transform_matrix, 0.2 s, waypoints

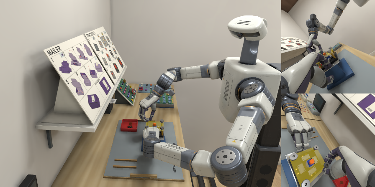R 509 -20 996, 0 -1 -100, 87 49 0, 17, tips 15 30 125, 24 62 126, 6 62 125, -10 43 56, -22 42 51. L 468 103 935, 2 -59 -81, -1 81 -59, 26, tips 15 -26 124, 24 -67 125, 7 -68 125, -10 -40 66, -22 -39 59. Base. Camera 471 1118 1579, 6 -93 -36, -100 -8 2
right matrix: -0.490 0.872 0.001 0.509 0.872 0.490 -0.006 -0.020 -0.006 -0.002 -1.000 0.996; gripper: 0.017; thumb: 0.015 0.030 0.125; index: 0.024 0.062 0.126; middle: 0.006 0.062 0.125; ring: -0.010 0.043 0.056; little: -0.022 0.042 0.051
left matrix: -1.000 -0.009 0.021 0.468 -0.019 0.806 -0.592 0.103 -0.012 -0.592 -0.806 0.935; gripper: 0.026; thumb: 0.015 -0.026 0.124; index: 0.024 -0.067 0.125; middle: 0.007 -0.068 0.125; ring: -0.010 -0.040 0.066; little: -0.022 -0.039 0.059
base: 0.000 0.000 0.000

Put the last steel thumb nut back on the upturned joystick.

right matrix: -0.662 0.750 0.003 0.510 0.750 0.662 0.000 -0.020 -0.002 0.002 -1.000 0.995; gripper: 0.027; thumb: 0.015 0.025 0.124; index: 0.024 0.068 0.126; middle: 0.006 0.066 0.125; ring: -0.010 0.042 0.059; little: -0.022 0.041 0.054
left matrix: -1.000 -0.013 0.015 0.467 -0.019 0.820 -0.572 0.104 -0.005 -0.572 -0.820 0.924; gripper: 0.012; thumb: 0.016 -0.026 0.124; index: 0.023 -0.067 0.126; middle: 0.006 -0.056 0.123; little: -0.021 -0.039 0.058
base: 0.000 -0.001 0.000
